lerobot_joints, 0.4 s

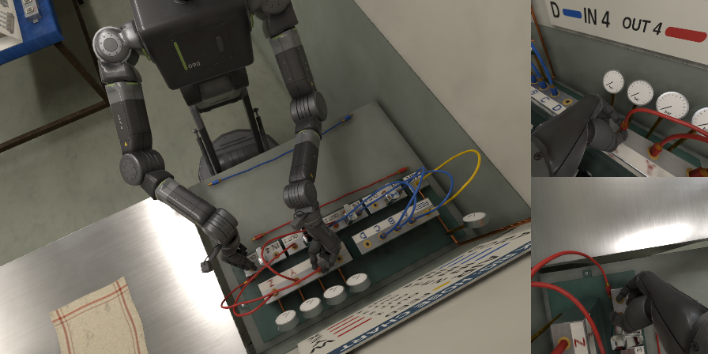R joints 57 13 -52 63 39 -82 166, 638 -92 81, 60 49 -63, -31 -59 -75, 11, tips 15 29 124, 15 65 125, 6 43 74, -10 40 66, -22 39 60. L joints 48 6 -36 64 -5 -59 102, 712 98 135, 55 -43 -72, -63 -78 -1, 0, tips 15 -37 124, 16 -59 126, 7 -45 63, -10 -43 56, -22 -42 51. Torso joints 390. Base. Camera 775 -21 1076, -37 7 -93, 34 94 -7
{"right_j1.pos": 56.6, "right_j2.pos": 12.8, "right_j3.pos": -51.7, "right_j4.pos": 63.2, "right_j5.pos": 38.9, "right_j6.pos": -82.5, "right_j7.pos": 165.8, "right_grip.pos": 11, "right_thumb_x.pos": 14.8, "right_thumb_y.pos": 28.5, "right_thumb_z.pos": 124.5, "right_index_x.pos": 15.0, "right_index_y.pos": 65.0, "right_index_z.pos": 125.5, "right_middle_x.pos": 5.9, "right_middle_y.pos": 43.3, "right_middle_z.pos": 73.9, "right_ring_x.pos": -10.1, "right_ring_y.pos": 39.8, "right_ring_z.pos": 66.2, "right_little_x.pos": -21.6, "right_little_y.pos": 39.0, "right_little_z.pos": 59.9, "left_j1.pos": 48.3, "left_j2.pos": 6.3, "left_j3.pos": -36.3, "left_j4.pos": 64.4, "left_j5.pos": -5.5, "left_j6.pos": -59.2, "left_j7.pos": 102.4, "left_grip.pos": 0, "left_thumb_x.pos": 15.4, "left_thumb_y.pos": -36.8, "left_thumb_z.pos": 123.9, "left_index_x.pos": 15.9, "left_index_y.pos": -58.6, "left_index_z.pos": 125.6, "left_middle_x.pos": 6.6, "left_middle_y.pos": -45.0, "left_middle_z.pos": 62.6, "left_ring_x.pos": -9.9, "left_ring_y.pos": -43.0, "left_ring_z.pos": 56.1, "left_little_x.pos": -21.8, "left_little_y.pos": -42.2, "left_little_z.pos": 50.9, "t1.pos": 390.1, "forward.pos": 0.0, "left.pos": 0.0, "turn_left.pos": 0.0}

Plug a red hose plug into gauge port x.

{"right_j1.pos": 56.8, "right_j2.pos": 12.7, "right_j3.pos": -51.7, "right_j4.pos": 62.7, "right_j5.pos": 38.9, "right_j6.pos": -82.3, "right_j7.pos": 165.6, "right_grip.pos": 11, "right_thumb_x.pos": 14.8, "right_thumb_y.pos": 28.6, "right_thumb_z.pos": 124.5, "right_index_x.pos": 14.7, "right_index_y.pos": 64.4, "right_index_z.pos": 125.1, "right_middle_x.pos": 5.7, "right_middle_y.pos": 43.4, "right_middle_z.pos": 74.1, "right_ring_x.pos": -10.1, "right_ring_y.pos": 39.8, "right_ring_z.pos": 66.3, "right_little_x.pos": -21.4, "right_little_y.pos": 39.3, "right_little_z.pos": 59.1, "left_j1.pos": 46.8, "left_j2.pos": 6.0, "left_j3.pos": -37.1, "left_j4.pos": 63.3, "left_j5.pos": -8.5, "left_j6.pos": -57.1, "left_j7.pos": 104.1, "left_grip.pos": 0, "left_thumb_x.pos": 21.4, "left_thumb_y.pos": -74.7, "left_thumb_z.pos": 103.0, "left_index_x.pos": 23.9, "left_index_y.pos": -19.7, "left_index_z.pos": 101.6, "left_middle_x.pos": 6.6, "left_middle_y.pos": -45.1, "left_middle_z.pos": 62.8, "left_ring_x.pos": -10.2, "left_ring_y.pos": -43.3, "left_ring_z.pos": 55.5, "left_little_x.pos": -21.4, "left_little_y.pos": -42.2, "left_little_z.pos": 51.0, "t1.pos": 390.0, "forward.pos": -0.1, "left.pos": -0.2, "turn_left.pos": 0.0}
